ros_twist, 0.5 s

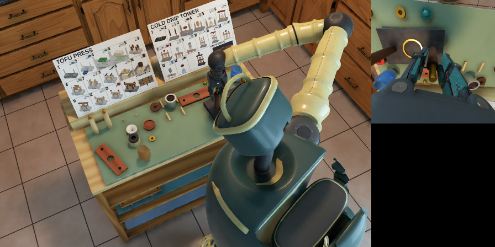R 559 -384 149, 1 1 -100, 54 84 1, 33. Base. Camera -193 465 1627, 42 -36 -83, -71 -70 -6

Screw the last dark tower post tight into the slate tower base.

twist: {linear: {x: -0.001, y: -0.001, z: 0.001}, angular: {x: 0.02, y: 0.00, z: 1.85}}
gripper: {position: 0.033}
cmd_vel: {linear: {x: 0.000, y: 0.000}, angular: {z: 0.000}}
